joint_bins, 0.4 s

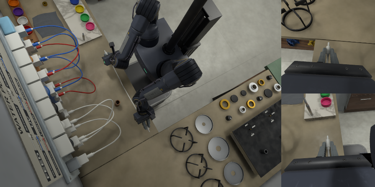R joints -56 51 -26 109 -32 63 146, 368 -121 919, 1 -64 -77, -100 -2 0, 14. L joints -13 28 -21 124 -73 53 143, 366 381 919, 0 64 -77, 100 0 0, 14. Torso joints 522. Base. Camera 661 384 2087, -29 -16 -94, -86 48 18

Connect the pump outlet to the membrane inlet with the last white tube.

108 95 140 120 106 154 90 0 114 72 136 128 134 150 57 0 128 128 128 128
